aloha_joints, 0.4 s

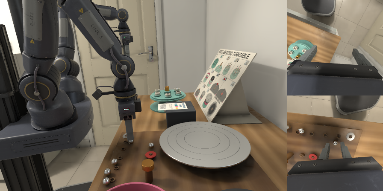R joints -2 18 -22 129 -24 30 8, 324 -299 48, 0 1 -100, 10 100 1, 33. L joints -16 7 -13 98 -19 78 8, 402 263 267, 0 0 -100, 0 100 0, 110. Torso joints 466. Base. Camera 282 -843 329, 17 95 -28, 98 -20 -8
[-0.283, 0.119, -0.218, 1.702, -0.331, 1.359, 0.142, 1.00, -0.036, 0.314, -0.383, 2.246, -0.426, 0.527, 0.137, 0.30, 0.466, 0.000, 0.000, 0.000]

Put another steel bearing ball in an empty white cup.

[-0.283, 0.119, -0.218, 1.702, -0.332, 1.359, 0.142, 1.00, -0.022, 0.388, -0.391, 2.255, -0.437, 0.447, 0.157, 0.30, 0.466, 0.000, 0.000, 0.000]
